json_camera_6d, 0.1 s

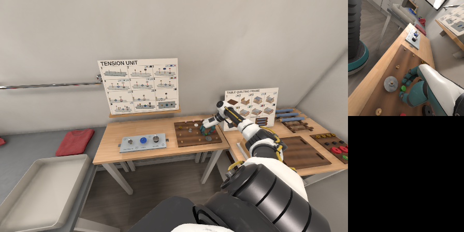R 233 123 834, -1 74 67, -100 1 -3, 23, tips 15 28 124, 23 66 125, 6 66 126, -10 40 66, -21 39 60. Base. Head -37 41. Camera 1483, 1 -74 -67
{"arm": {"position": [0.233, 0.123, 0.834], "rotation": [0.030, 0.673, -0.739, -0.999, 0.010, -0.031], "gripper": 0.023, "thumb": [0.015, 0.028, 0.124], "index": [0.023, 0.066, 0.125], "middle": [0.006, 0.066, 0.126], "ring": [-0.010, 0.040, 0.066], "little": [-0.021, 0.039, 0.060]}, "base": [0.000, 0.000, 0.000], "head": [-0.642, 0.719]}

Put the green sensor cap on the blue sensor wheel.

{"arm": {"position": [0.233, 0.125, 0.837], "rotation": [0.029, 0.674, -0.738, -0.999, 0.011, -0.030], "gripper": 0.013, "thumb": [0.015, 0.033, 0.124], "index": [0.023, 0.061, 0.125], "middle": [0.006, 0.060, 0.126], "ring": [-0.010, 0.040, 0.066], "little": [-0.022, 0.039, 0.060]}, "base": [0.000, 0.000, 0.001], "head": [-0.642, 0.719]}
